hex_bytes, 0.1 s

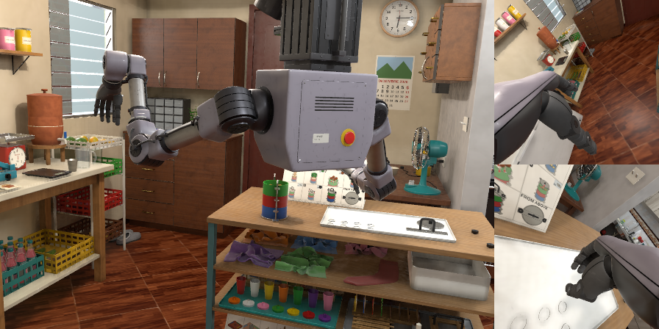R 521 438 1902, 12 99 -9, 81 -4 59, 29, tips 15 23 124, 22 66 125, 5 67 125, -11 40 66, -27 38 59. L -461 143 1561, 0 100 0, 45 0 -89, 96, tips 15 12 123, 26 -105 124, 5 -106 125, -16 -106 122, -40 -102 103. Base. Camera 1357, 1 18 98, 100 -4 0

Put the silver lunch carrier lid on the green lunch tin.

7498D28627F7820834C188048337F07FD7CD7FA8007DB7FC80080D7F0800800800800800800800800800000800800800800800800800800800800800800800800800800800800
